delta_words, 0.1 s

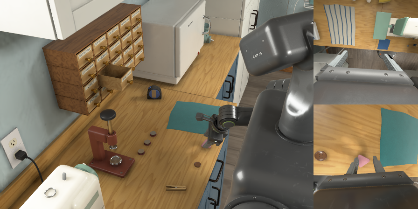R 167 897 974, -28 88 37, 17 -33 93, 43. L -399 398 20, 0 100 0, 40 0 91, 110. Camera 925, -2 59 81, 100 4 0

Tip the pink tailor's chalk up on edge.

R down 6 tipnear 3 open 1 L away 1 tipaway 0
